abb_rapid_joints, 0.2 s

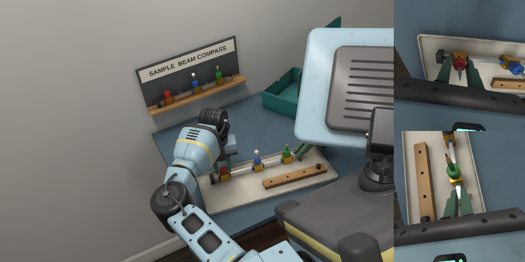R joints 105 46 -79 94 -77 57 -41, 576 -138 30, 12 63 -77, 98 -18 1, 7. L joints 115 19 -79 68 -99 95 30, 625 121 54, 0 -1 -100, -31 -95 1, 29. Torso joints 334. Base. Camera -177 389 898, 76 -20 -62, -38 -91 -17
T_ROB_R: MoveAbsJ [105.3,46.3,-79.2,93.9,-77.0,56.6,-40.9], vmax, fine, tool0;
T_ROB_R: g_MoveTo 7.3;
T_ROB_L: MoveAbsJ [115.2,19.0,-78.5,68.5,-98.9,95.5,30.3], vmax, fine, tool0;
T_ROB_L: g_MoveTo 29.2;
Set_torso [334.1];
Set_base [0.0,0.0,0.0];

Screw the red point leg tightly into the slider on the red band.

T_ROB_R: MoveAbsJ [105.3,46.3,-79.2,93.9,-76.9,56.7,-41.2], vmax, fine, tool0;
T_ROB_R: g_MoveTo 0.3;
T_ROB_L: MoveAbsJ [114.5,18.9,-77.3,68.5,-99.7,96.1,56.1], vmax, fine, tool0;
Set_base [0.1,-0.1,0.0];
